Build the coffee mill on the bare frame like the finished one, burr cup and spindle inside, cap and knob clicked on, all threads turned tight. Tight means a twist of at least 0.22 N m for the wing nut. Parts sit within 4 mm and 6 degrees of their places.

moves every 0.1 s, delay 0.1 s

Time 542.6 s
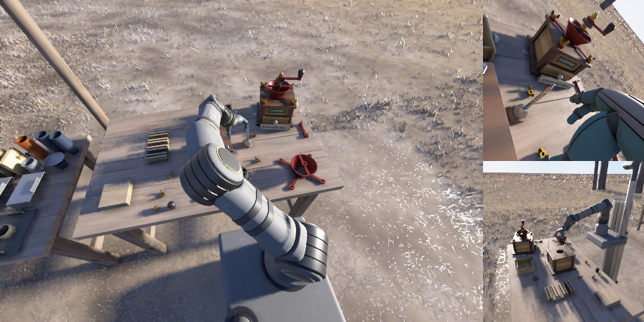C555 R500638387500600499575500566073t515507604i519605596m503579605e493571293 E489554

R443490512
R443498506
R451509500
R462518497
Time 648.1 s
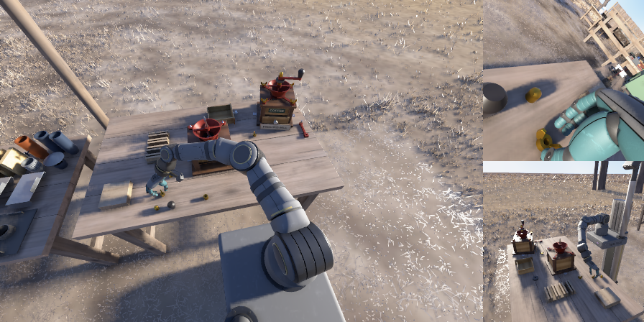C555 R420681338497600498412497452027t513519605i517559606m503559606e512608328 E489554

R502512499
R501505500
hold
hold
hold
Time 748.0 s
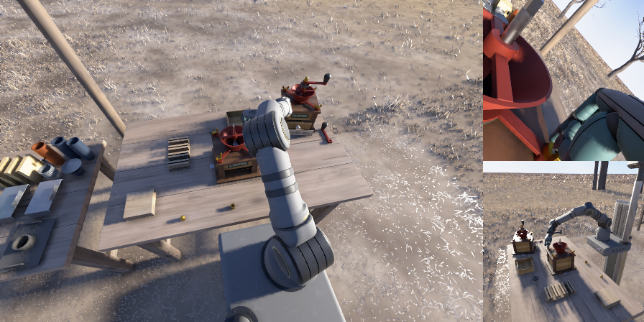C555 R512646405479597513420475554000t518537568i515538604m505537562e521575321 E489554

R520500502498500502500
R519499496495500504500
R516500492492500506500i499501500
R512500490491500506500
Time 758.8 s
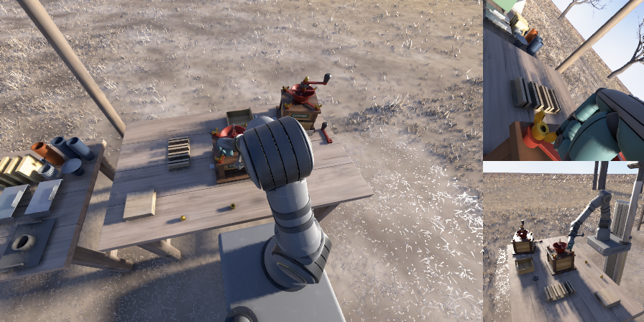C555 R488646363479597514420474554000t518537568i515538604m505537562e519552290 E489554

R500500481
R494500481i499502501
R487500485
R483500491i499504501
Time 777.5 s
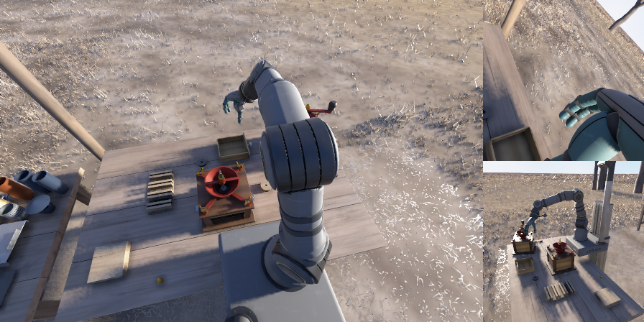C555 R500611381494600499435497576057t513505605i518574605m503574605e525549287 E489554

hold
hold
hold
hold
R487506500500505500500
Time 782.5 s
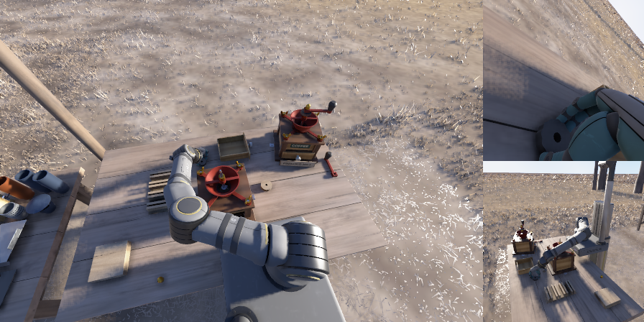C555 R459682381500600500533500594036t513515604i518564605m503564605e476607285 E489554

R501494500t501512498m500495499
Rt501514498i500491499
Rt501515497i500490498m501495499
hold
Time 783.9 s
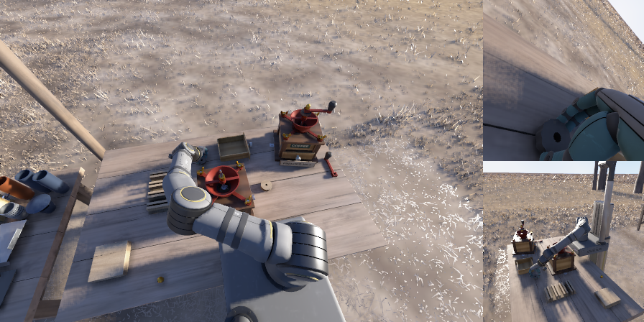C555 R459680381500600500533500594035t512515604i518563605m504563605e478600288 E489554

R500499500e512479517
Re512482518
Re513483516
R500495499e513483515
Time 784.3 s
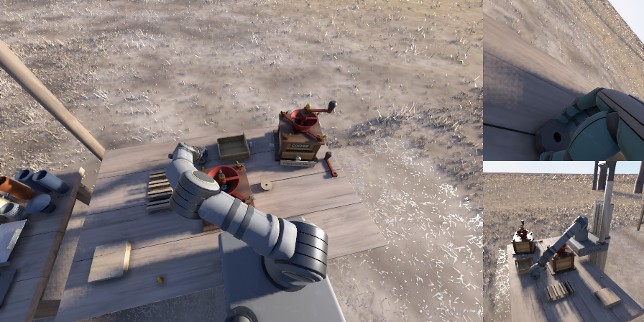C555 R459680381500600500533500594035t512515604i518563605m504563605e481593294 E489554

R498480497500501500500e512479507
R496464493500502500500e511473498
R491450486500503500500e509468487
R487445478500504500500e508467480
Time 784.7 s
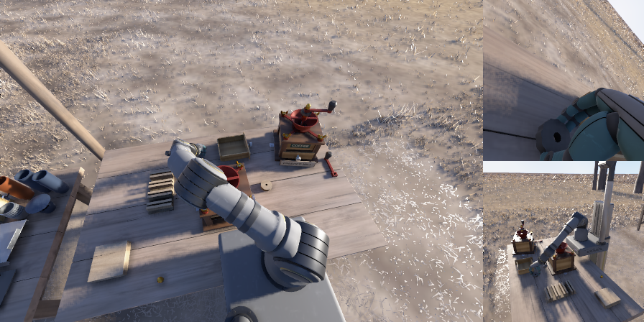C555 R458673379499600500535500594035t512515604i518563605m504563605e486585297 E489554

R485445470500504500500e508469475
R485447464500504500500
R487449460500504500500
R490451457500505500500
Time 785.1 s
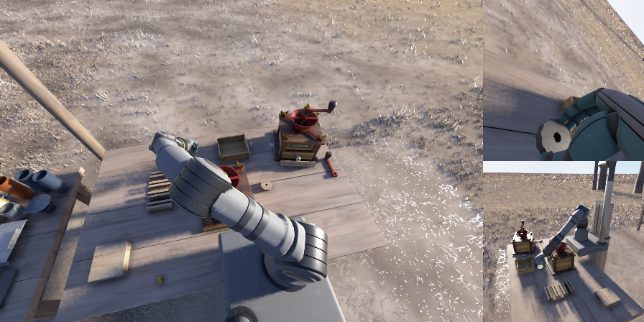C555 R452653369499600501539500592035t512515604i518563605m504563605e489574289 E489554

R495453455500505500500
R500454453500505499500
R507455452500504499500t502515497m500495499
R513457453499504500500
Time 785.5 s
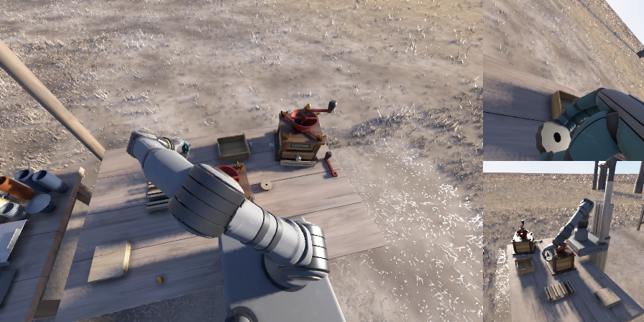C555 R450637353499600501544499590035t512515604i518563605m504563605e494564278 E489554

R523459455499505500500
R531462458500505500500
R541466463500505499500
R549471469500504499500
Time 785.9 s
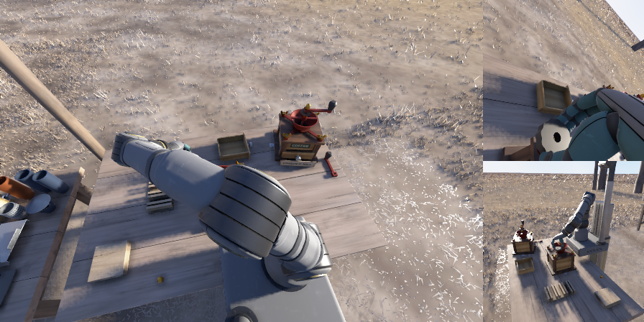C555 R458623337499600502549499587035t513515604i518563605m503563605e508553270 E489554

R557477477499505499500
R560483484499504499500
R561491492499504499500
R556499498500504499500
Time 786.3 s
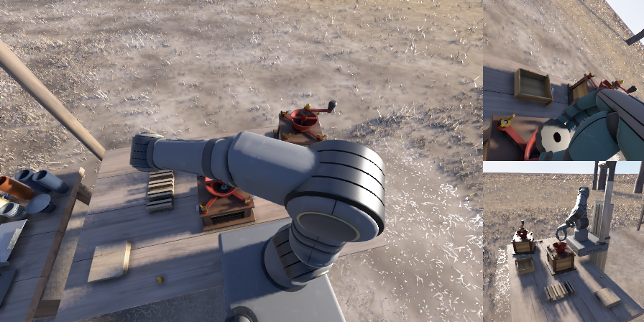C555 R479614328499600502553499585035t513515604i518563605m503563605e538545274 E489554

R541507502
R524512503
R510510502
hold
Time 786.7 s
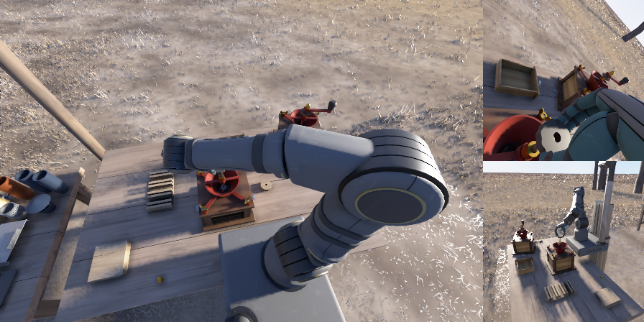C555 R490617328499600502555499583035t513515604i518563605m503563605e547546277 E489554

hold
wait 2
R500500500499501500500
R499502500499501499500
R499506501499500499500
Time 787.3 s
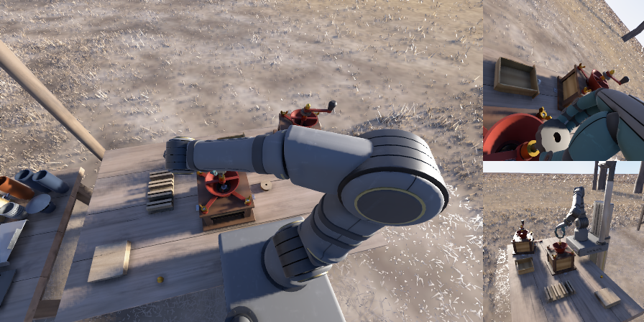C555 R490618328500600501556499583035t513515604i518563605m503563605e546546276 E489554

R500511501
R501512501
R501511500
R501507501
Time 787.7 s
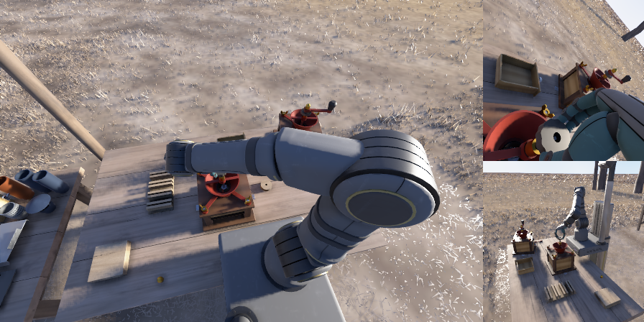C555 R490621328501600501556499583035t513515604i518563605m503563605e545546276 E489554

hold
hold
hold
R500505500
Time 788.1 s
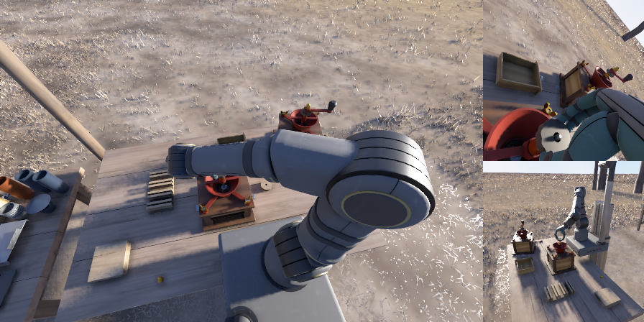C555 R490623328501600501556499583035t513515604i518563605m503563605e544545276 E489554

R500511500
R500513500
R501511500
hold
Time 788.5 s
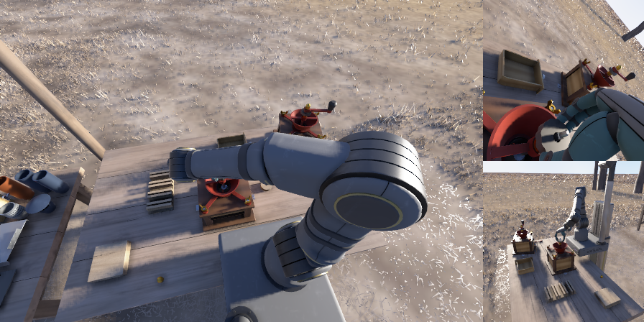C555 R490627328501600501556499583035t513515604i518563605m503563605e542545275 E489554

R501502501
hold
R500500501
hold
Rt500511498i499492499m501496499
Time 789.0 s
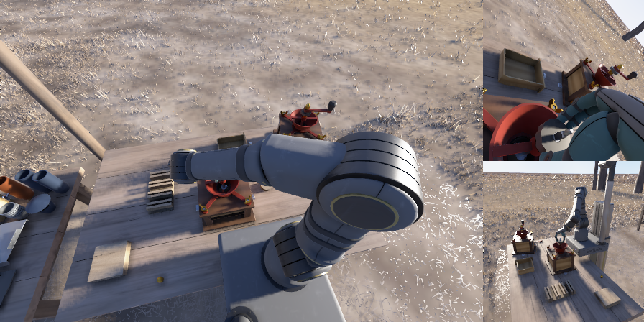C555 R490628328501600501556499583035t513515604i518563605m503563605e541545275 E489554

Rt500504500i500497500m500499500
Rt500499500i500501500m500501500
Rt500499500i500501500m500501500
R501498501t500498500i500502500m500502500
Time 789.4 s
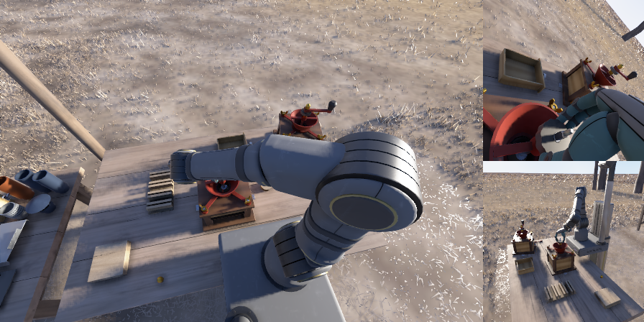C555 R490628328501600501556499583037t513514605i518564606m503564605e541545275 E489554

R501489501t500498500i500502500m500502500
R501480501t500494500i500505500m500506500
R501475501t500492500i500508500m500509500e516501507
R501476501e514501506
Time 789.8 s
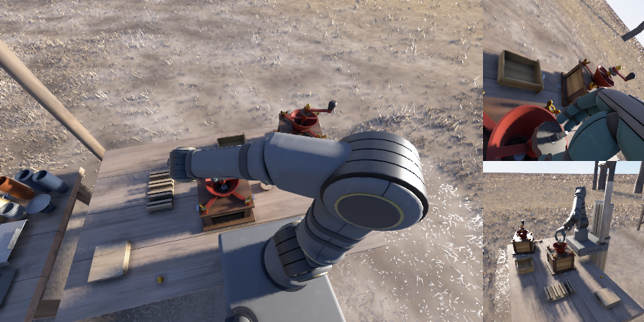C555 R490625328501600501556499583043t513511605i518567606m503567605e543545275 E489554

R500484500
hold
hold
R501499501
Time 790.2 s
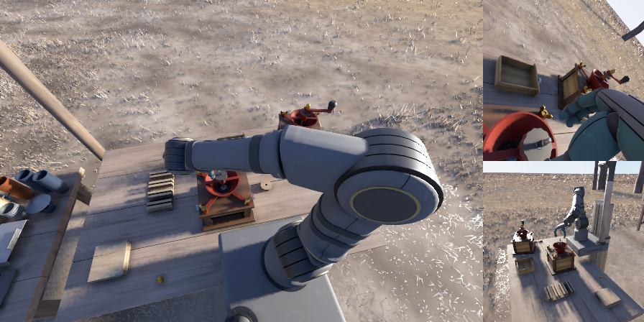C555 R490619328501600501556499583056t513505605i518573606m503574605e546546277 E489554

hold
R502499503t500502500i500498500m500497500
R507496510500498501500t500505500i500496500m500495500
R515492519499496501500
R529490531499493500500t500504500i500496500m500496500
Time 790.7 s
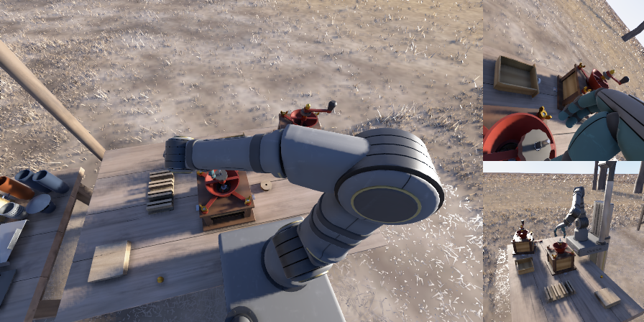C555 R491618330500600501555499584051t513507605i518571606m503571605e549546278 E489554

R540491539500491500500t500505500i500497500e538509506
R548493543500489500500t501521496i499486498m500492498e544513505
R552495543500489500500t500504500i500497500m500498500e545516502
R554497542500489500500t500496500i500502500m500501500e543518498
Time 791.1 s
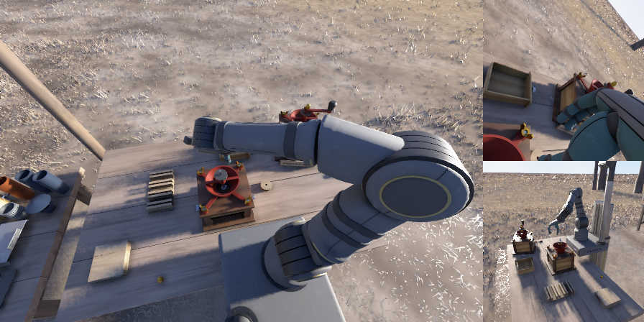C555 R505615343500600500545500589032t513519604i517562605m503565604e563550279 E489554

R556499540501489500500e540519495
R557500538501489500500e538520493
R558502536501489500500e535521492
R558503534500489500500e532523493
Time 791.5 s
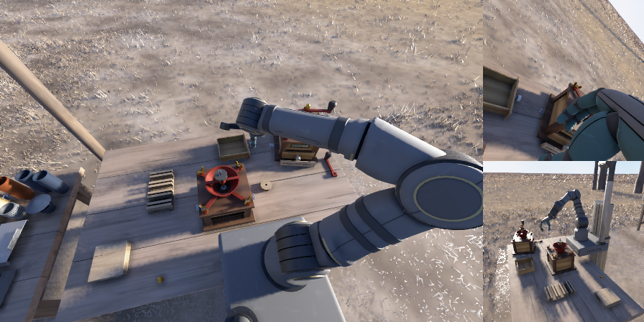C555 R525614357500600500532500595043t513512604i518567605m503568605e577557277 E489554

R559505532500489500500e529524494
R560506531500489500500e528525495
R561508529501488499500e527526497
R561510528501488499500e526528499
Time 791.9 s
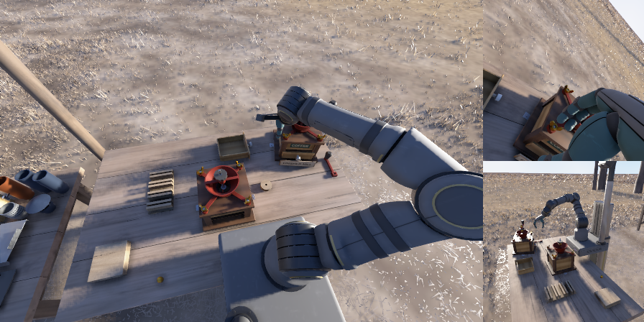C555 R546616368499600499519501598044t513511604i518567605m503568605e587566275 E489554

R561512526501489499500e524530502
R561515525500489500500e522532504
R561517523500489500500e520533506
R561521521500489500500e518534507
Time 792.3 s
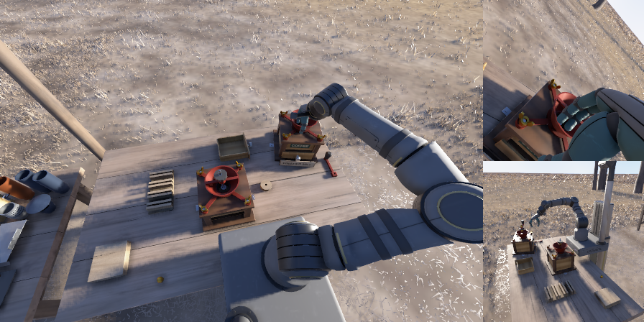C555 R565620375499600500507500600044t513511604i518567605m503568605e593574276 E489554

R560524518500489499500
R558528516500489499500e510525509
R557532514500488499500e506519510
R554537511501488499500e503514511
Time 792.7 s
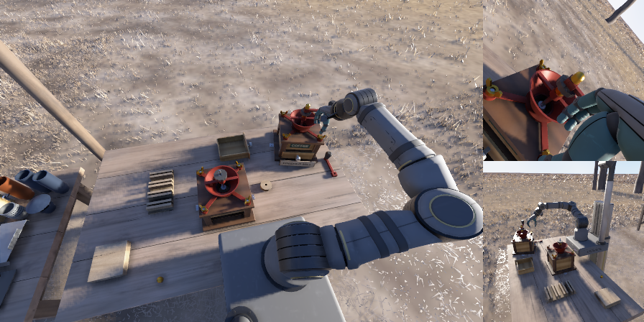C555 R586628382499600499493501600044t513511604i518567605m503568605e599586279 E489554

R550543508501489499500e503516513
R544549505501489499500e503518515
R538554503500489499500e502520517
R529559502500489500500e500520518
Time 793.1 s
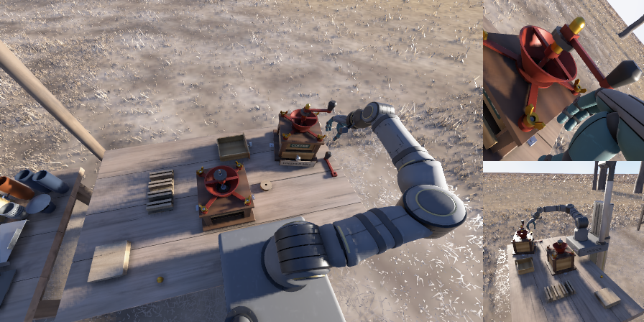C555 R604643385499600500479500598044t513511604i518567605m503568605e600592283 E489554

R521560500500489500500e499521518
R512553500500491499500e498518515
R506541499500494499500e499516511
R501525500500497499500e499509506
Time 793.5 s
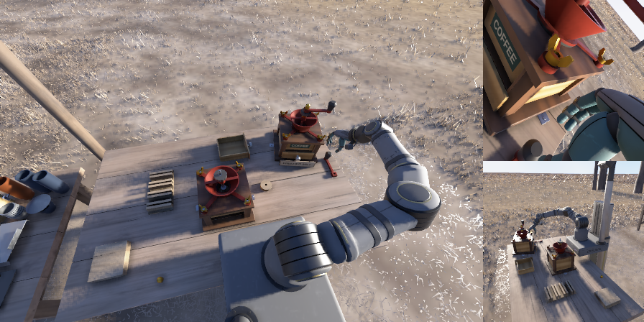C555 R613665385499600499466500594044t513511604i518567605m503568605e600601290 E489554

hold
hold
hold
hold
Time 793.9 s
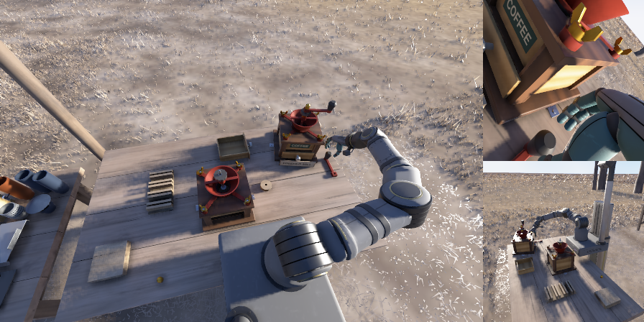C555 R613670385500600499464501593044t513511604i518567605m503568605e600602291 E489554

R500499500
hold
hold
R499499500
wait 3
R500507501501499500500
R499515502e499505505
R499520502501499500500e498504508
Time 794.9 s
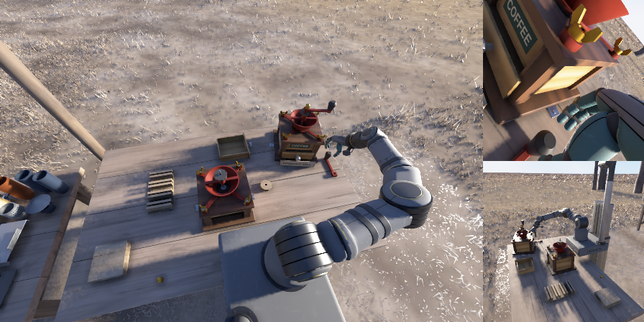C555 R613670385500600500464500593044t513511604i518567605m503568605e600602291 E489554

R499518501e498502508
R500511501e498501504
R500505500e499500502
hold
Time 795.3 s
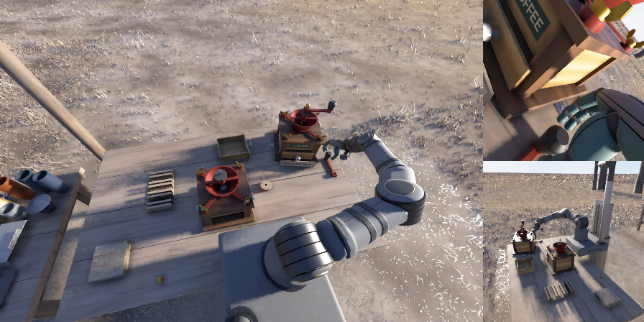C555 R613676385500600500463499593044t513511604i518567605m503568605e599603293 E489554

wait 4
R499500501
hold
hold
R499500500
hold
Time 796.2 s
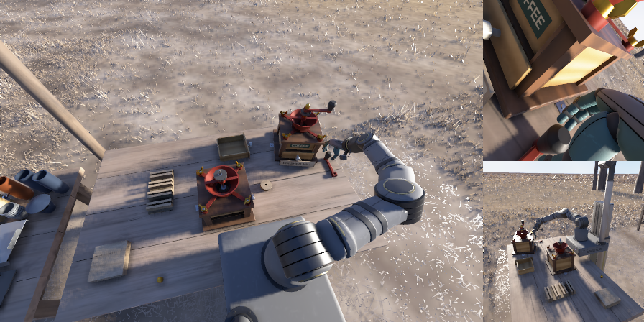C555 R613676385500600501463499593044t513511604i518567605m503568605e599603293 E489554

hold
Rt501507500i500494500m500493500
Rt502517500i500486500m500486500
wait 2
Rt501514499i500492499m501494500
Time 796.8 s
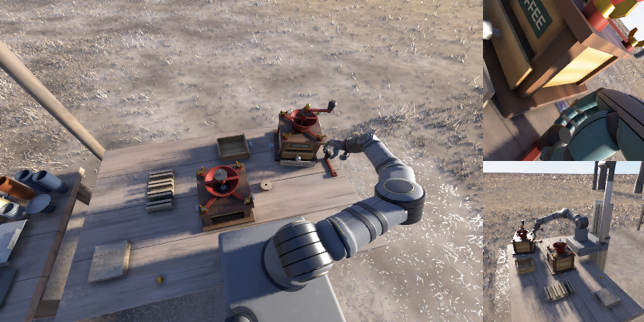C555 R613676385500600501463499593024t514521605i518558606m503558605e599603293 E489554

Rt501520497i499490498m501491499
Rt502525494m501488498
Rt502530490m501485495
Rt501528490m501484494
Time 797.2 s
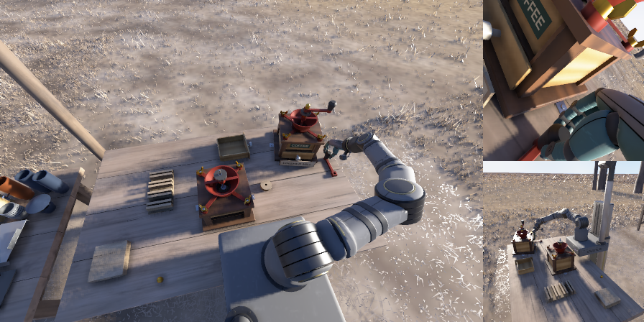C555 R613676385500600501463499593022t514523607i518558606m503556607e599603293 E489554

hold
hold
R499492500
R499485500
R500484500
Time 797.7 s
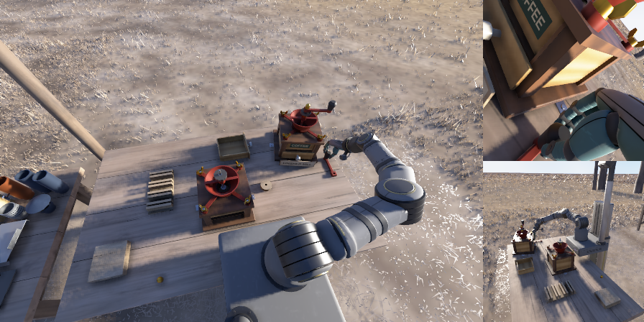C555 R613676385500600500463500593021t515523606i518558607m504556607e599602293 E489554

hold
R500496501
hold
hold
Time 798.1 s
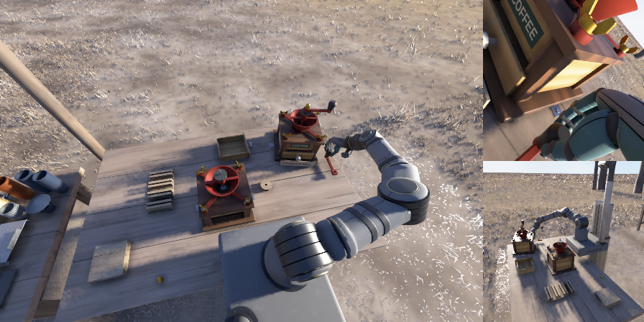C555 R613672385500600501463499593021t515524606i518558607m504556607e599600292 E489554

R500499500
R500493500500501500500
R499477499500506500500
R497460499499510500500
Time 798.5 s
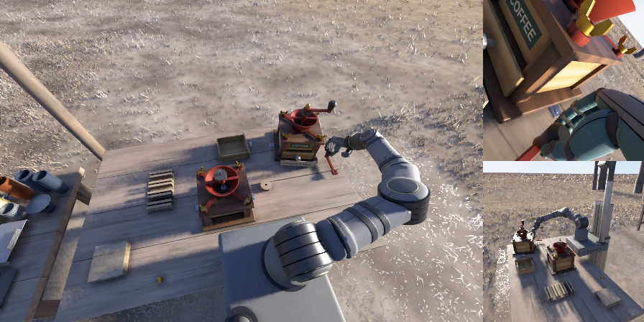C555 R613671385500600501464499593021t515524606i518558607m504556607e599600292 E489554

R493446497499514500500
R489439495499516500500
R485437492500517500500
R480438489500517500500
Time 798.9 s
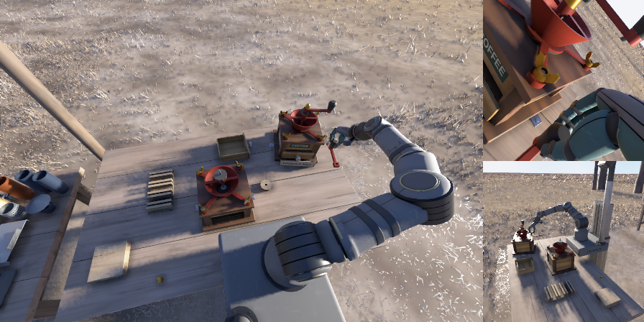C555 R611652384500600500480500598021t515524606i518558607m504556607e596586288 E489554

R475441487500517500500
R470444485499517500500
R465447483499517500500
R462451480499517500500e443451481
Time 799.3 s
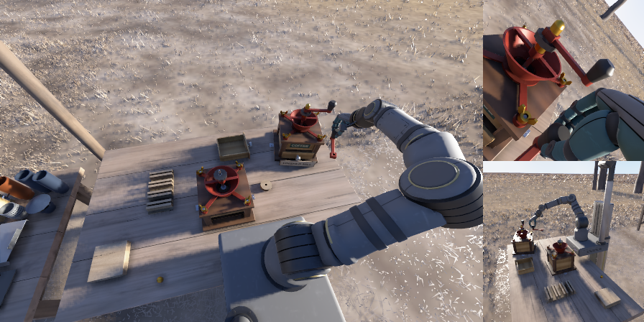C555 R600629379500600501504499600021t515524606i518558607m504556607e581562280 E489554

R459454478500517500500e435455480
R460460478500516501500e432463482
R465470482499513501500e439475487
R472479486499510501500e452485490
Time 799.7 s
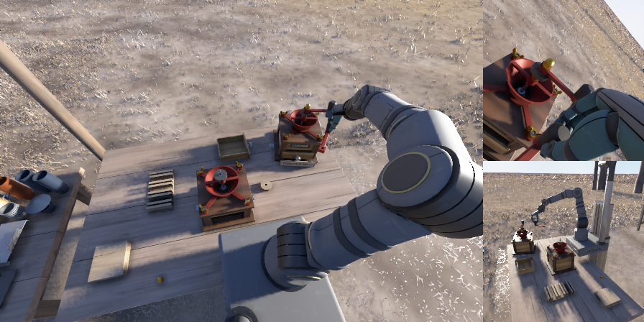C555 R588616372501600501522499598021t515524606i518558607m504556607e564550274 E489554

R476484489499508501500e469492488
R477486488498508501500e487497482
R469482484499510501500
R460476479499513500500
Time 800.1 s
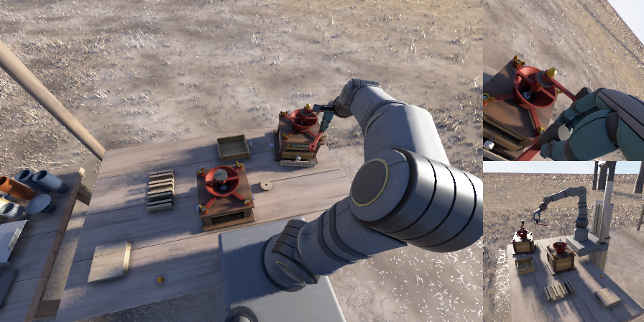C555 R579611367500600500532501595021t515524606i518558607m504556607e551546270 E489554

R452472475500515499500
R449472473500516499500
R447476472500517500500
R445479471500517500500
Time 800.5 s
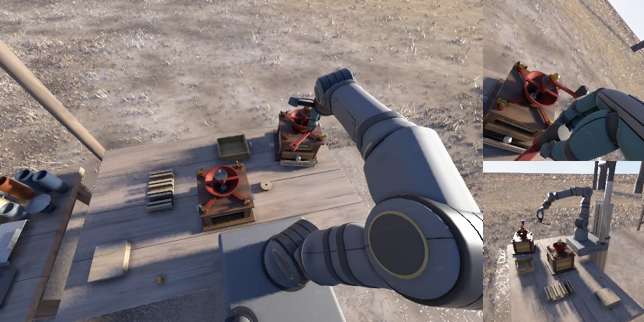C555 R560601358501600500551500586021t515524606i518558607m504556607e551547256 E489554

R444483471500517501500
R443486470499517501500
R442490470499517501500e497499500
R442494470499517501500
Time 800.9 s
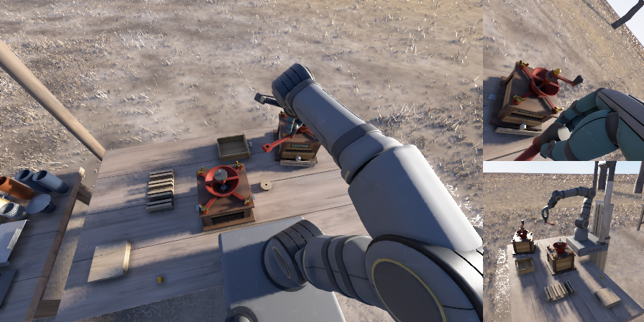C555 R543596348501600500566500575021t515524606i518558607m504556607e550548252 E489554

R442501471499517501500
R443507471499517501500
R448517474499516501500
R456526477499515501500
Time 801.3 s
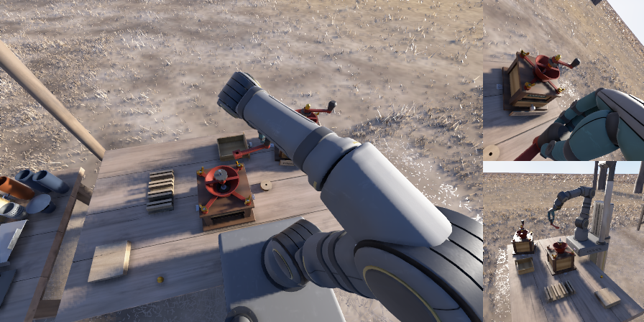C555 R523597338501600500581499559021t515524606i518558607m504556607e547547254 E489554

R470532485499512501500
R484532492499509501500
R494523497
R499512499
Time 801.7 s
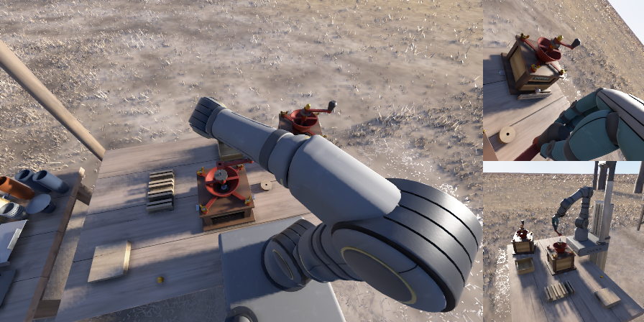C555 R513608333500600500588500547021t515524606i518558607m504556607e543546260 E489554

hold
hold
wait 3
R501499502
hold
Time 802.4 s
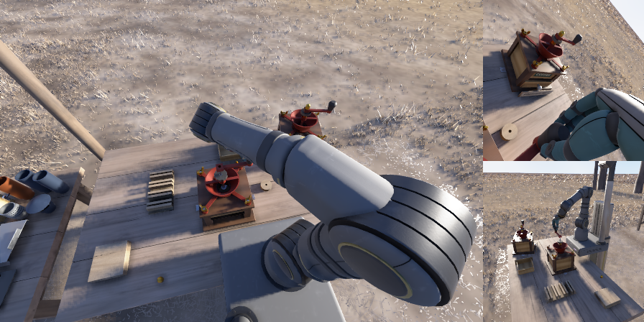C555 R513610333500600499589500547021t515524606i518558607m504556607e542545261 E489554

hold
R501499501
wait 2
R500502502500498500500
R499506502500496500500
R499510502
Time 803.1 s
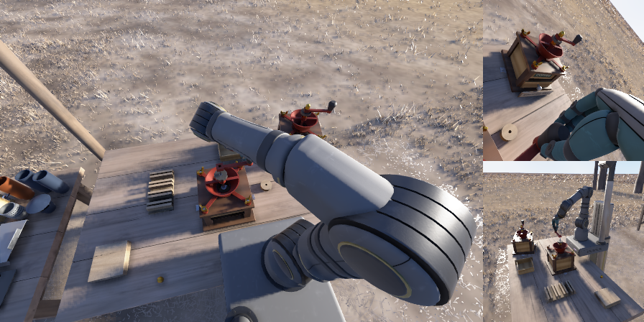C555 R513610333500600500588500547021t515524606i518558607m504556607e542545261 E489554

R499512502
R500512501
R500511501
R501507501
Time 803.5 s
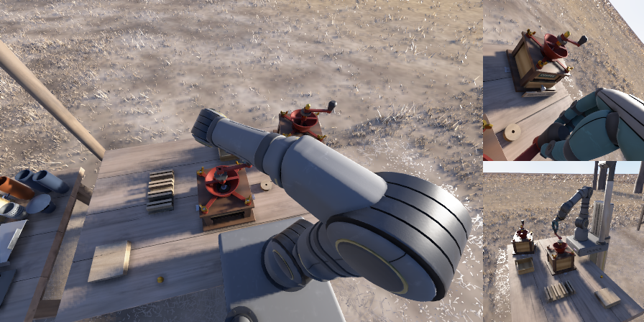C555 R513614333500600500587500550021t515524606i518558607m504556607e541545262 E489554

hold
hold
hold
R501504499500501500500
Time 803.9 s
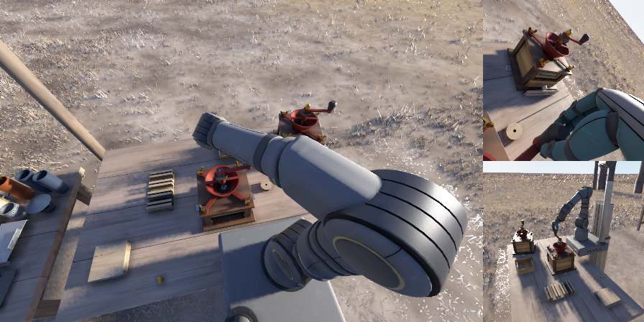C555 R513616334500600500587500550021t515524606i518558607m504556607e541545263 E489554

R501507499
R501507499500501500500
hold
hold
